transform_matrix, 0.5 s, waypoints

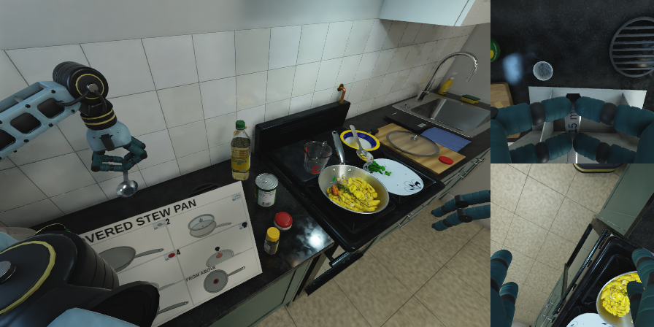R 525 -217 318, 0 0 -100, 0 100 0, 112, tips 19 -66 131, 19 66 131, -19 66 131, -19 -66 131. L 280 522 306, 0 1 -100, 86 -50 0, 1, tips 19 9 108, 19 -8 107, -19 -8 107, -19 9 107. Base. Head 33 41. Camera 123 48 661, 63 41 -66, 54 -84 0
right matrix: -1.000 0.000 -0.001 0.525 0.000 1.000 -0.001 -0.217 0.001 -0.001 -1.000 0.318; gripper: 0.112; thumb: 0.019 -0.066 0.131; index: 0.019 0.066 0.131; middle: -0.019 0.066 0.131; ring: -0.019 -0.066 0.131
left matrix: 0.505 0.863 0.003 0.280 0.863 -0.505 0.013 0.522 0.012 -0.004 -1.000 0.306; gripper: 0.001; thumb: 0.019 0.009 0.108; index: 0.019 -0.008 0.107; middle: -0.019 -0.008 0.107; ring: -0.019 0.009 0.107
base: 0.000 0.000 0.000
head: 0.576 0.714

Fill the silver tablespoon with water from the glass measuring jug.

right matrix: -1.000 0.000 0.000 0.525 0.000 1.000 -0.002 -0.217 0.000 -0.002 -1.000 0.319
left matrix: -0.345 0.939 -0.009 0.333 0.939 0.345 -0.002 0.391 0.001 -0.009 -1.000 0.318; gripper: 0.000; thumb: 0.019 0.007 0.107; index: 0.019 -0.006 0.106; middle: -0.019 -0.006 0.106; ring: -0.019 0.007 0.106
head: 0.574 0.714
